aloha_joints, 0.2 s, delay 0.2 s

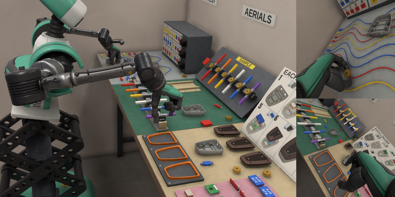R joints 78 116 -54 105 124 -68 -34, 397 -502 173, 0 0 -100, 91 42 0, 32, tips 15 14 125, 15 79 125, 7 44 74, -10 40 66, -21 39 59. L joints 108 102 -101 129 49 -80 83, 426 463 17, 0 0 -100, -62 -78 0, 30, tips 15 -23 124, 24 -67 125, 6 -70 125, -10 -40 66, -22 -39 60. Torso joints 158. Base. Camera 64 -1384 670, 27 86 -42, 96 -28 4
[1.890, 1.783, -1.755, 2.251, 0.849, -1.396, 1.451, 0.32, 0.015, -0.023, 0.124, 0.024, -0.067, 0.125, 0.006, -0.070, 0.125, -0.010, -0.040, 0.066, -0.022, -0.039, 0.060, 1.364, 2.019, -0.939, 1.824, 2.161, -1.184, -0.591, 0.34, 0.015, 0.014, 0.125, 0.015, 0.079, 0.125, 0.007, 0.044, 0.074, -0.010, 0.040, 0.066, -0.021, 0.039, 0.059, 0.158, 0.000, 0.000, 0.000]

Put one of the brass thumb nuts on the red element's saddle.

[1.890, 1.782, -1.755, 2.250, 0.849, -1.396, 1.451, 0.18, 0.015, -0.030, 0.124, 0.024, -0.060, 0.125, 0.006, -0.063, 0.125, -0.010, -0.040, 0.066, -0.021, -0.039, 0.059, 1.364, 2.019, -0.939, 1.824, 2.161, -1.184, -0.591, 0.33, 0.016, 0.015, 0.124, 0.015, 0.079, 0.126, 0.007, 0.044, 0.074, -0.010, 0.040, 0.066, -0.021, 0.039, 0.059, 0.158, 0.000, 0.000, 0.000]
